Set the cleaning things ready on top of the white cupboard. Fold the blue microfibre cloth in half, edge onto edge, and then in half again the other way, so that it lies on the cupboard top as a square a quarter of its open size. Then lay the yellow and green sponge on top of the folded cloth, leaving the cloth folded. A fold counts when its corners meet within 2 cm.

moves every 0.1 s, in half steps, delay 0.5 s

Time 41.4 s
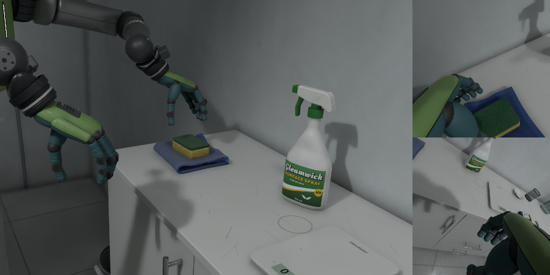C520 R452582429500600500598500519050t515514624i521579625m504579625r488580622l472582609e354544383 L492591544515596476415501448082t515502625i521405626m504405625r487404621l473407607e443543626

L462484514511500507500e506454499
L477492510e504468496
L490498503502500504500
L498500500
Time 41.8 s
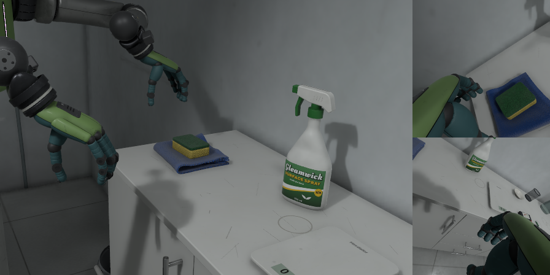C520 R452582429500600500598500519050t515514624i521579625m504579625r488580622l472582609e354544383 L476580550505600493414501448082t515502625i521405626m504405625r487404621l473407607e446534626

hold
hold
L500500500
hold
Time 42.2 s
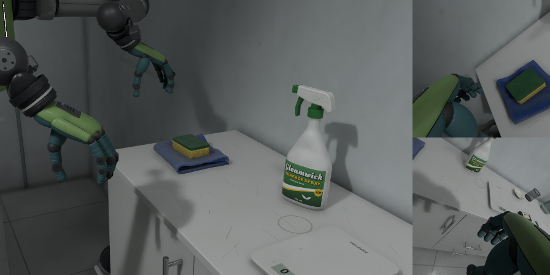C520 R452582429500600500598500519050t515514624i521579625m504579625r488580622l472582609e354544383 L469577553501600500414501448082t515502625i521405626m504405625r487404621l473407607e446527626

hold
hold
hold
hold
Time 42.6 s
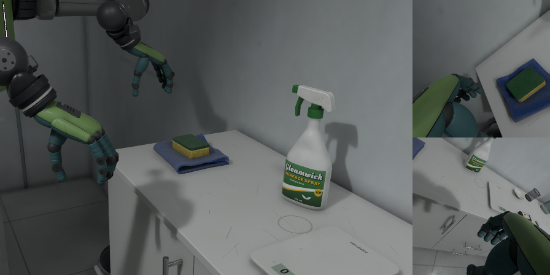C520 R452582429500600500598500519050t515514624i521579625m504579625r488580622l472582609e354544383 L469577553500600500414500448082t515502625i521405626m504405625r487404621l473407607e446527626

hold
hold
hold
hold
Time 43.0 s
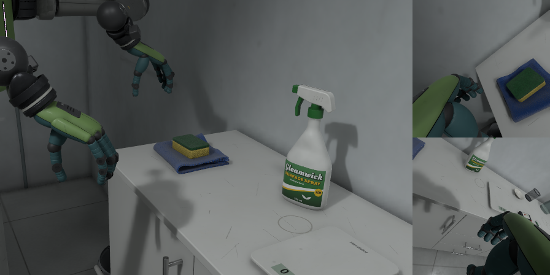C520 R452582429500600500598500519050t515514624i521579625m504579625r488580622l472582609e354544383 L469577553500600500414500448082t515502625i521405626m504405625r487404621l473407607e446527626

hold
hold
hold
hold
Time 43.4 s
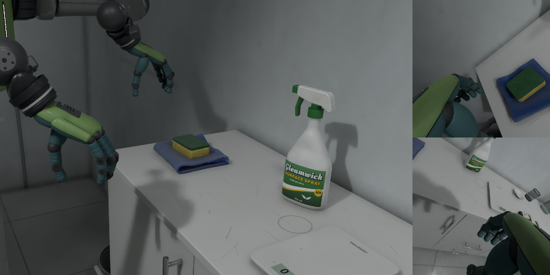C520 R452582429500600500598500519050t515514624i521579625m504579625r488580622l472582609e354544383 L469577553500600500414500448082t515502625i521405626m504405625r487404621l473407607e446527626

done
